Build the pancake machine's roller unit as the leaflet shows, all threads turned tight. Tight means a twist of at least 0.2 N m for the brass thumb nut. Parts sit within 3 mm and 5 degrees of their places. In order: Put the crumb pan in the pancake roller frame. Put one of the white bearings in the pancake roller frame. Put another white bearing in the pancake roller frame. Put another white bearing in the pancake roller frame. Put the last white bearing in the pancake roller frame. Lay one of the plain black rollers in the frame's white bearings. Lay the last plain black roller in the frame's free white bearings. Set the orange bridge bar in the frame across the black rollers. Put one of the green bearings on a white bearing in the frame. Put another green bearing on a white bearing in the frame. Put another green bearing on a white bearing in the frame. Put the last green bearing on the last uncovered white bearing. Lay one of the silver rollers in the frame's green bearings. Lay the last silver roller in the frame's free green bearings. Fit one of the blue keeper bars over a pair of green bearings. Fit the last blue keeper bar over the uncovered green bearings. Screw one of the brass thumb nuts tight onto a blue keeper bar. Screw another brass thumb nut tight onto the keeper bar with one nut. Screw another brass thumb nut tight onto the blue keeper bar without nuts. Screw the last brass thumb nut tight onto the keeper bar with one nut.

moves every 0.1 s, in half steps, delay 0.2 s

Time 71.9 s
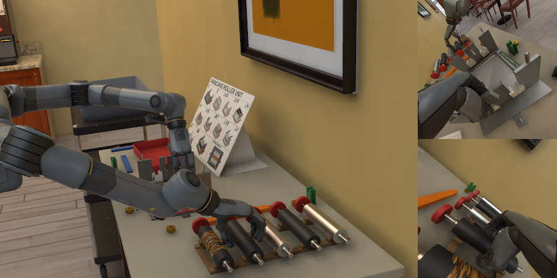C518 R508659542520598507593479529049t517514623i527579624m506579625r484580621e401579499 L462655656494598516473483595006t517463623i525442624m506441624r485425621e378595702

Rt500499500i500497500m500497500r501494500 L498500502t500502500i500497500m500497500r500499500
Rt501512498i500496499m500499499r500498499 Lt500503500i500497500m500497500
R498502500t502526494i499490497m500496498r500497499 Lt500508500i501494500m500494500r500495500
Rt503534489i499485495m500493496r500495498 Lt501514500i501492500m500492500r499493500
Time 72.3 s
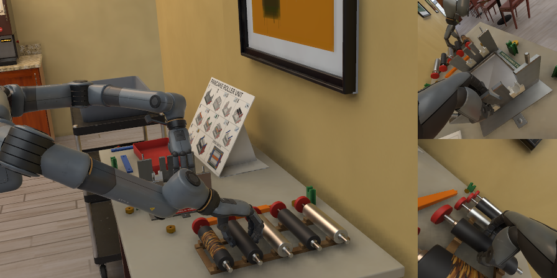C518 R509658542520598507593479529036t517518624i526570625m506570626r485569622e401579499 L462655656494598516473483595008t516464623i525440624m506439624r485424621e378595702

Rt503531490i499484495m500492497 Lt501516501i501493500m500494501r500496500
Rt503533489i498480494m500488496 Lt501517501m500496501r500499500
Rm500488497r500495499 L497498507502500500500t501517502r500503500
Lt501517502r500504500
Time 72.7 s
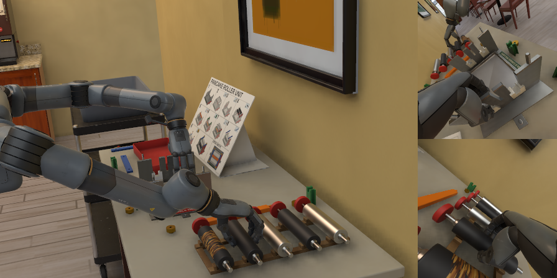C518 R508659541520598507593479529034t517522623i526572624m506572624r485571621e401579498 L462655655494599516473483595020t516468622i525432624m506432624r484418621e379595702

R498498500 Lt501516502r500505500
R498486500 Lt500500501r500504500
R500466502 Lt500493500r500504500
R502430498500502500500 L502496498t500492500r500504500
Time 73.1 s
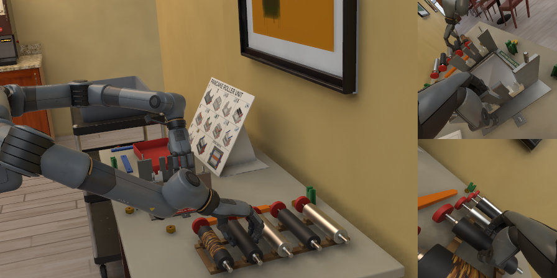C518 R508659542520598506593479529033t517522623i526571624m506571625r485571621e401579499 L461655656494598517473482595038t517485624i526430624m506430625r485422621e378595702

R498400502 Lt500494499r500505500
R487384519 L498496500
R475384541 L498494500
R462410574 L498484500r500501500
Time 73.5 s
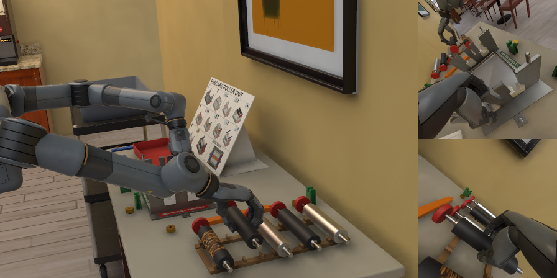C518 R509645541520598506594479529033t517521624i526571624m506571625r485570621e398573498 L462654656494598517473482595031t517478624i526430624m506430625r485427621e378595702

R449440600 L498470500
R439462614 L500442500
R437470617 L500414502e501458504
R438474619 L495392509498498500500e495448507
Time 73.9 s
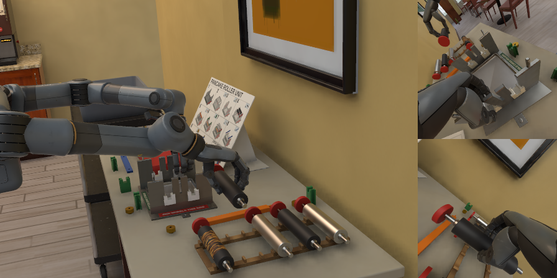C518 R500626556519598506594480529033t517521624i526571624m506571625r485570621e394569496 L462651655494598517473482595029t517476623i526430624m506430625r485430621e378593702

R436476619 L489386518498492500500e488448514
R436474619e546504530 L472410550496478499500
R437476617e551500538 L454444583493466497500
R442478608500498500500 L443474603491458497500
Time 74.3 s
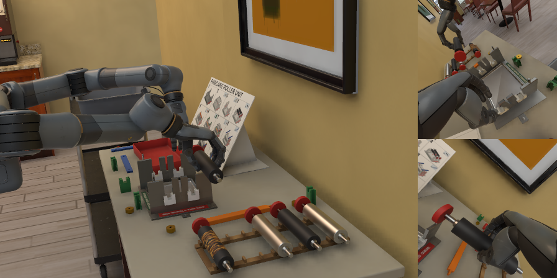C518 R487621582520598506594480528033t517521624i526571624m506571625r485570621e399570499 L461629657494599516471483594029t517476623i526430624m506430625r485430621e377583704

R451484592 L440490610491454497500
R469502556 L440498608491454495500
R484516525 L442498606493456493500e385486551
R494514503 L443496602493456493500
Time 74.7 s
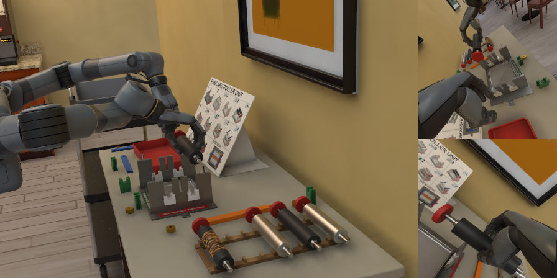C518 R474617606519598506593480529033t517521624i526571624m506571625r485570621e411571508 L450621678493599509443489582029t517476623i526430624m506430625r485430621e357580721

L442496600493456495500
Ri499482495 L445498593495460495500
L453498581497466494500
L468500559499476496500
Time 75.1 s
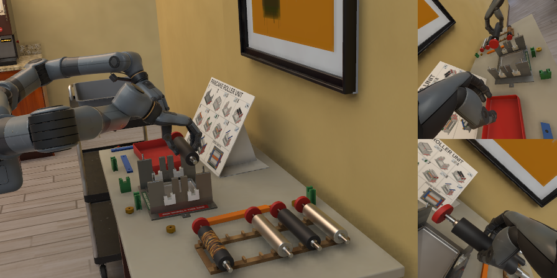C518 R473619608519598506593480529033t517521624i526571624m506571625r485570621e413572510 L437621701496600501418496558029t517476623i526430624m506430625r485430621e333577730

R500500500 L482500534500486498500
L493498516
R500498500 L497500505500498500500
hold
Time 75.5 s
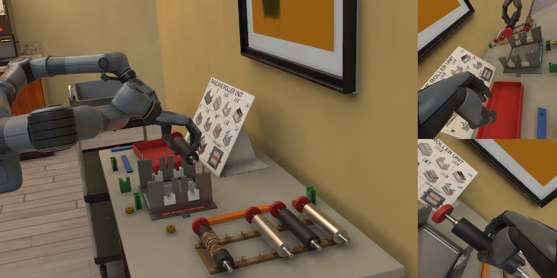C518 R472619609519598506593480529033t517521624i526571624m506571625r485570621e413572510 L430620714500600499409501541029t517476623i526430624m506430625r485430621e320575731

hold
L500498500
R498492500e500488500 L500492500e502486500
R500480500e500476500 L500480500e500474500
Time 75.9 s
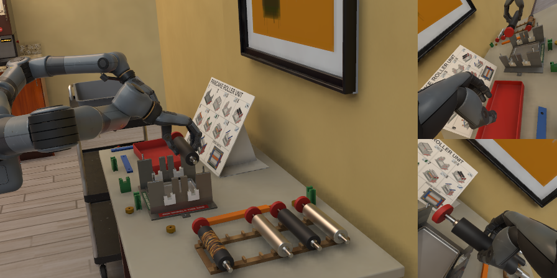C518 R472619609519598506593480529033t517521624i526571624m506571625r485570621e413572510 L429620715500600499408501540029t517476623i526430624m506430625r485430621e319575731

R500466500e500466500 L498468498e500466500
R498456498e498460500 L498458498e500462500
R498446498e498456498 L498448500e502458500
R498448500e498456498 L500450500e502458500
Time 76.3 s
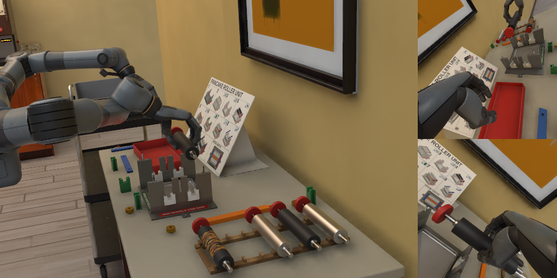C518 R473614609519598506593480529033t517521624i526571624m506571625r485570621e413568511 L429615715500600499408500540029t517476623i526430624m506430625r485430621e319570731

R498458500e500462500 L500460500e502462500
R500462500e500464500 L498464500e500464500
R500464500e500462500 L498464500e500464500
R498460500e500462500 L498462498e500462500
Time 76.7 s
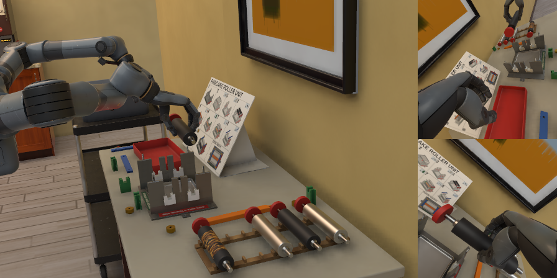C518 R472604609519598506593480529033t517521624i526571624m506571625r485570621e413559511 L429605715500600499408500540029t517476623i526430624m506430625r485430621e319561730

R498460498e500462498 L500464498e502462500
R498460498e500462500 L500462500e502462500
R500460500e500462500 L498462500e500462500
R500460500e500462500 L498462500e500462500
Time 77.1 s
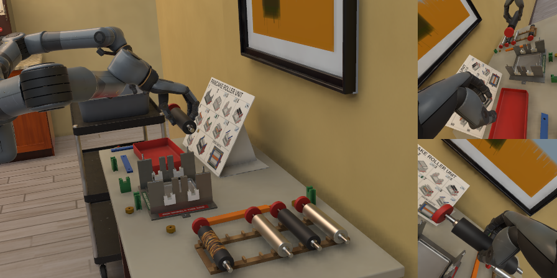C518 R472596609519598506593480529033t517521624i526571624m506571625r485570621e413550511 L429597715500600499408500540029t517476623i526430624m506430625r485430621e319553731

R498460500e500460500 L498462500e500462500
R498460500e500460500 L500462500e502462500
R498460500e500462500 L500462500e502462500
R500464500e500464500 L500464500e500462500
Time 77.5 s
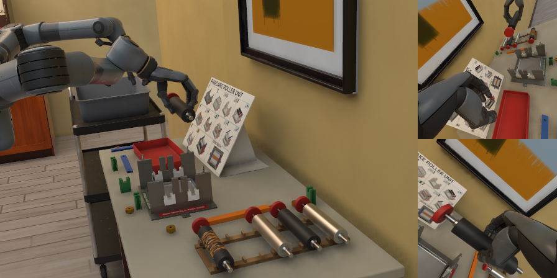C518 R472587609519598506593480529033t517521624i526571624m506571625r485570621e413542511 L429588715500600499408500540029t517476623i526430624m506430625r485430621e319544731

R500472500e500466500 L498474500e500466500
Re500478500 L498486498e500478500
R498494498
L500500500
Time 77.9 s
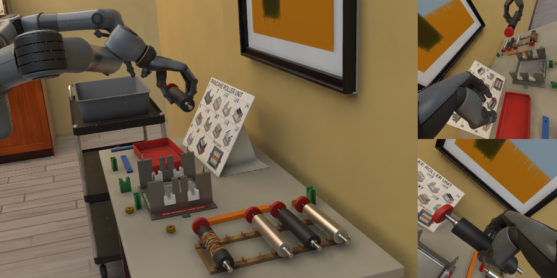C518 R473581609519598506593480529033t517521624i526571624m506571625r485570621e413534511 L429582715500600499408500540029t517476623i526430624m506430625r485430621e319536730

hold
hold
hold
B500500495
B500500484
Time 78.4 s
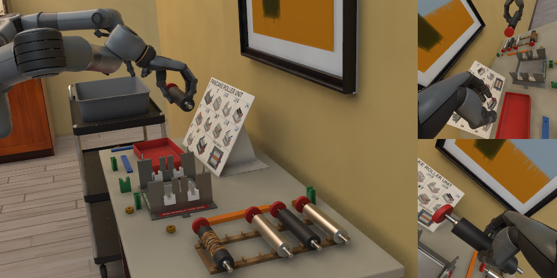C518 R472581609519598506593480529033t517521624i526571624m506571625r485570621e413533511 L429582715500600499408500540029t517476623i526430624m506430625r485430621e319535730

R500498500 B500500470
R501498496 L501498496 B500500456
L503498493 B500500446
R499498494 B500500437
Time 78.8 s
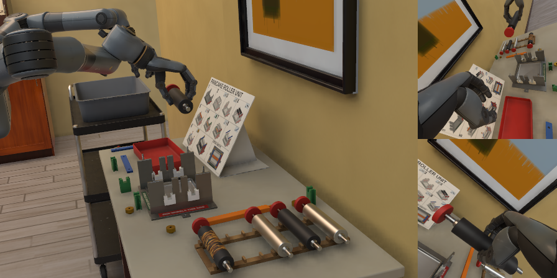C518 R473581600520598505595480524033t517521624i526571624m506571625r485570621e409533507 L436582709500600499411501545029t517476623i526430624m506430625r485430621e325535730

R497498496 B500500431
B499500427
L498498500 B499500426
R498496498 L498498498 B499500427
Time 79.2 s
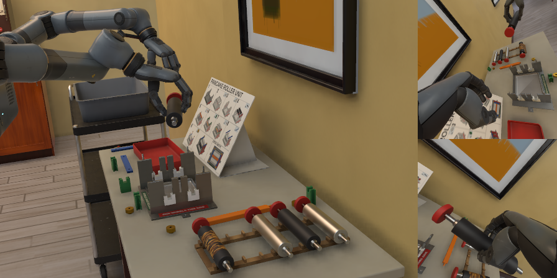C518 R470581569520598501598480505033t517521624i526571624m506571625r485570621e390533492 L455582683500600499422500562029t517476623i526430624m506430625r485430621e349535727

R498496498 B499500431
B499500437
B499500445
R499496504 L499500504 B499500456
